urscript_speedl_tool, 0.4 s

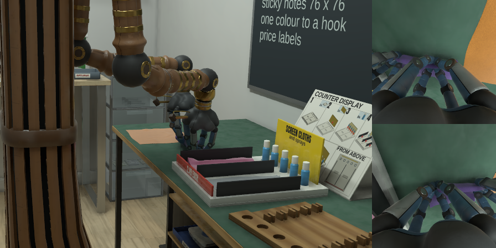R 60 525 1817, -7 98 19, 42 -15 89, 0, tips 0 -5 181, 11 2 183, -3 14 182, -14 6 180. L 12 507 1942, 6 98 -16, -91 12 40, 1, tips 0 9 181, 12 2 181, 0 -12 182, -12 -5 183. Base. Camera 548, 1 23 97, 100 -4 0

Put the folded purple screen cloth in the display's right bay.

speedl(in_tool([0.000, 0.007, -0.032, 0.00, 0.00, 0.00]), a=5) # right
rq_move(255) # right
set_thumb([0.000, 0.000, 0.000]) # right
set_index([0.000, 0.000, 0.000]) # right
set_middle([0.000, 0.000, 0.000]) # right
set_ring([0.000, 0.000, 0.000]) # right
speedl(in_tool([-0.003, -0.005, -0.012, -0.01, -0.02, 0.00]), a=5) # left
rq_move(255) # left
set_thumb([0.000, 0.000, 0.000]) # left
set_index([0.000, 0.000, 0.000]) # left
set_middle([0.000, 0.000, 0.000]) # left
set_ring([0.000, 0.000, 0.000]) # left
set_base([0.000, 0.000, 0.000])
